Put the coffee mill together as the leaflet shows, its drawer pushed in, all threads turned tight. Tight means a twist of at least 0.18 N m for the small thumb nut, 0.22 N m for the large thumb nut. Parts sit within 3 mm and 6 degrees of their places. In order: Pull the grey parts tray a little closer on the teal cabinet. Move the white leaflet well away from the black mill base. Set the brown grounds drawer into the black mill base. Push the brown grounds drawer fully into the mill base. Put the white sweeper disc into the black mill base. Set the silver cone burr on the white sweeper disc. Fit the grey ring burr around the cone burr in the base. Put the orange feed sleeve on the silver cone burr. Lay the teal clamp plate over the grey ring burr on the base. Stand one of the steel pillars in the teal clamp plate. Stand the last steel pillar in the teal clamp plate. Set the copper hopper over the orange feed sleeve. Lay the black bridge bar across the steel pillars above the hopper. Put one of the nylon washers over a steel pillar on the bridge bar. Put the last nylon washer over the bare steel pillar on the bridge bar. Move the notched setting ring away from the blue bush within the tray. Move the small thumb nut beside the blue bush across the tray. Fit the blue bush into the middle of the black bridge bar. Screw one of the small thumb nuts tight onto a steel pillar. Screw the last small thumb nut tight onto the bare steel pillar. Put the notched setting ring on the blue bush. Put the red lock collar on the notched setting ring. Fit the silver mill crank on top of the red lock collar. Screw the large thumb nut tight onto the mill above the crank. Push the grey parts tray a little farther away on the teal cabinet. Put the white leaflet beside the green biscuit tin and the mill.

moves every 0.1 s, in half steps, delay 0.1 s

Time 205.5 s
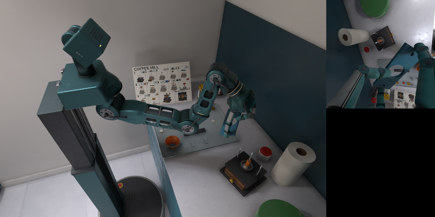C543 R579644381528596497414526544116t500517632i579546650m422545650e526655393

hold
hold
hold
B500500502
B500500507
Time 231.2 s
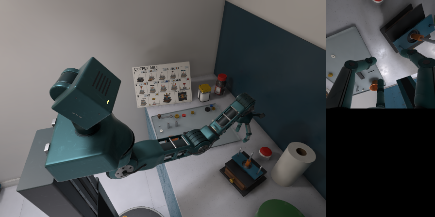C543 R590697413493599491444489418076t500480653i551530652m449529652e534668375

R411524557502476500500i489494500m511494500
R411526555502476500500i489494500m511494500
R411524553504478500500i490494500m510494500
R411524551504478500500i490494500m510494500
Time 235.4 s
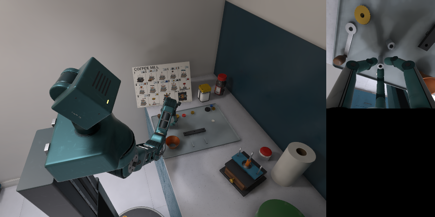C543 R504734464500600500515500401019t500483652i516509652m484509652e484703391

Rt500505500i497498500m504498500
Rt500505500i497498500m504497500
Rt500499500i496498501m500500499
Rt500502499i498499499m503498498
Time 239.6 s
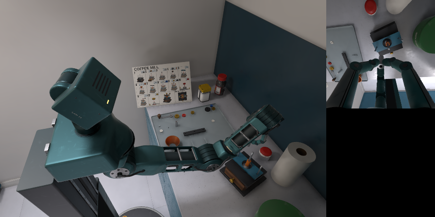C543 R597675381500600505463505407010t500488652i512507652m487507653e543665354

R561520425492510500500t499509496i491496495m511491493
R545534443494508500500t499510495i490495494m512490492
R529538466496506498500t499511494i488494493m514490491
R514526486i488494494m514490492
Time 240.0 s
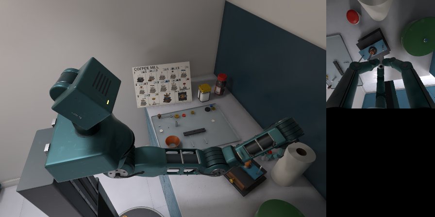C543 R609680366499600501456501410010t500488652i512507651m487507653e546658346

R504510498t499507497i493497497m509492495
R500500500500500500500t499507497m509492495
Rt499507497i493497496m510492494
Rt499507496i492497496m510492494
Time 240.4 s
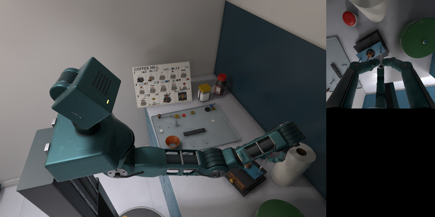C543 R610682365500600500455500410010t500488652i512507652m487507653e546659345

Rt499507496i492497496m510492494
Rt499507496i493497496m510492493
Rt499507497m510492494
Rt499507497m510492494
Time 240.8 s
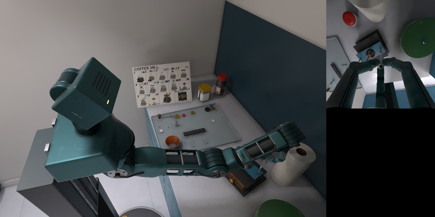C543 R610682365500600500455500410010t500488652i512507651m487507652e546659345

Rt499507497i493497497m510492494
R498500500t499508496i493497497m510492494
Rt499508496i493497497m510492494
Rt499508496i493497496m510492494
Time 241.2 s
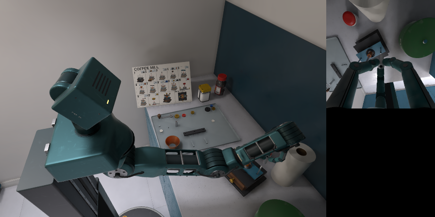C543 R610682365500600500455500410010t500488652i512507652m487507652e546660345

Ri492497496m510492494
Ri493497497m510492494
Ri493497497m510492494
R500508500i493497497m510491494
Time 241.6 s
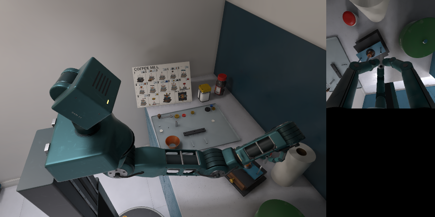C543 R610682365500600500455500410010t500488652i512507652m487507652e546660345

R500522500i493497497m510492494
R500528502i493497497m510492494
R500526502t499507497i492497497m510491494
R500522500t499507497i492497497m510491494
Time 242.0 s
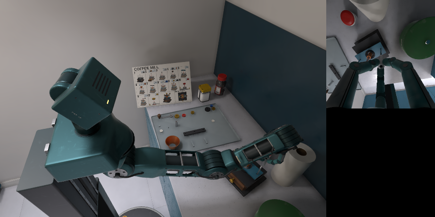C543 R610687365500600500455500410010t500488652i512507652m487507652e545662345

R500518500t499507496i492497496m510491494
R500518500t499508496i493497496m510491494
R500522500t499508496i493497496m510491494
R500532500t499507497m510491494
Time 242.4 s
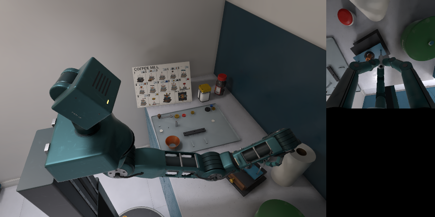C543 R610691365500600500455500410010t500488652i512507652m487507652e544665345

R500546500t499507497i493497497m510491494
R500558500t499507497i493497497m510491494
R500560500i493497497m510491494
R500550500t499508496i493497496m510491494
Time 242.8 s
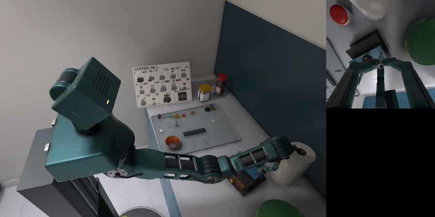C543 R610702365500600500455500410010t500488652i512507652m487507652e542671344

R500534500t499508496i493497496m510491494
R500518500t499508496i493497496m510491494
Ri493497497m510491494
Ri493497497m511491494
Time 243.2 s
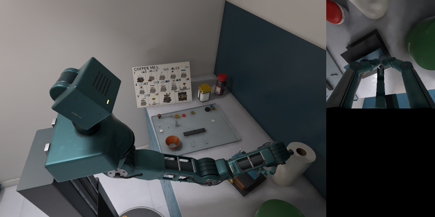C543 R610709365500600500455500410010t500488652i512507651m487507652e541675344

Rt499507497i493497497m511491494
Rt499507497i493497497m511491494
Rt500504498i496498498m505496497
Rt500500499i499500500m499500500
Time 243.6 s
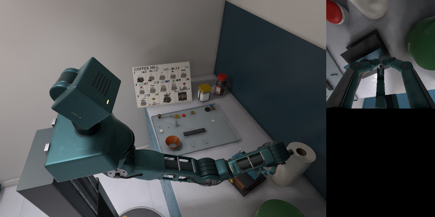C543 R610708365500600500455500410010t500488652i512507652m487507653e541675344

Rt500499500i501500500
Rt500498500i502501500m499501500
Rt500498500i502501500m499501500
Rt500497500i503502500m498501500
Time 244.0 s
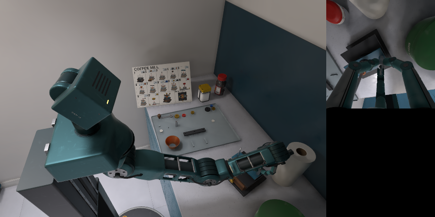C543 R610708365500600500455500410014t500486652i514508652m485508653e541675344

Rt500494500i505503500m496502500
Ri504502500m497502499
Ri502501500
hold
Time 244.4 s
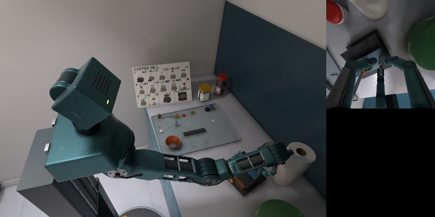C543 R610709365500600500455500410023t500481652i518510652m482510652e541675344

hold
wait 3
R500482500
R500452500
R496424504
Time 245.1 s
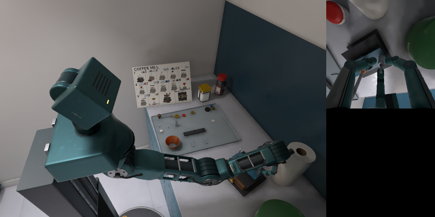C543 R610706365500600500455500410024t500480652i518510652m482510652e541674344

R490406512500498500500
R476408530500496500500
R459426551502492500500
R445454567502490500500
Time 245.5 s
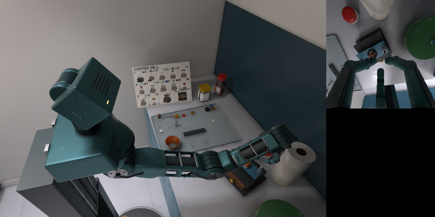C543 R606687370501600501457501410024t500480652i518510652m482510652e544666346

R435480577500490500500
R431502581500492502500
R431514581500492502500
R433522579500490502500
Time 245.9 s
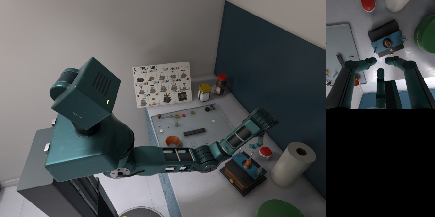C543 R592683387501600502464502407024t500480652i518510652m482510652e540671356

R433528577502490502500
R433530577502492500500
R431532575500492500500
R431532575500490502500
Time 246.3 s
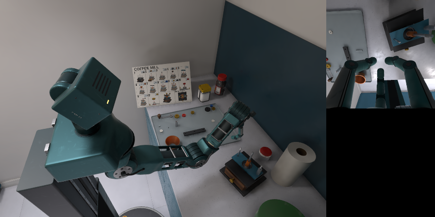C543 R577689404501600502470502405024t500480652i518510652m482510652e532680367

R431534575500490502500
R433534573500492500500
R431534573500492500500
R431536573500490500500
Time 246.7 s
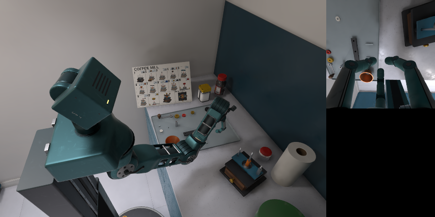C543 R562697420501600502477502403024t500480652i518510652m482510652e522688376

R431536573500490500500
R431536571500492500500
R431538571500492500500
R433538571500492500500
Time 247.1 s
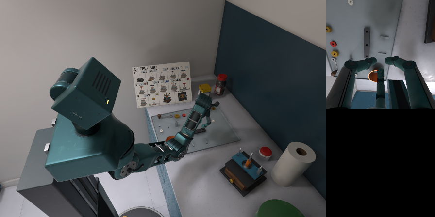C543 R547705436501600501484501401024t500480652i518510652m482510652e511693384

R433538571500490502500
R431540571500490502500
R433544571500492500500
R433546569500492500500
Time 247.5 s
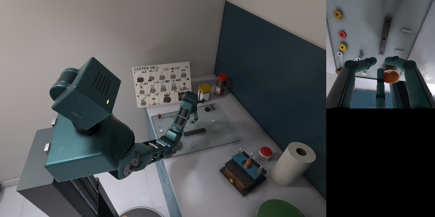C543 R532714452500600500491500400024t500480652i518510652m482510652e501695390

R435550567500492500500
R445550557500492500500
R463546539502494500500
R478532522
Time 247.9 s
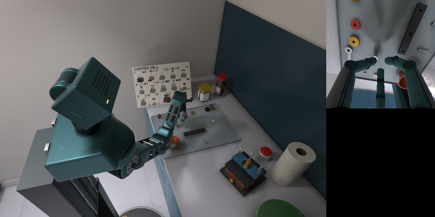C543 R519725465500600499497499400024t500480652i518510652m482510652e493696395

R492516510
hold
hold
hold
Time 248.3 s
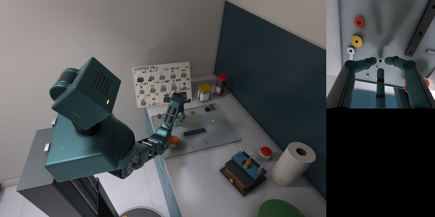C543 R517728467500600500497500400024t500480652i518510652m482510652e491696395

hold
R500506500500498498500
R502512502
R502518500
R500520500
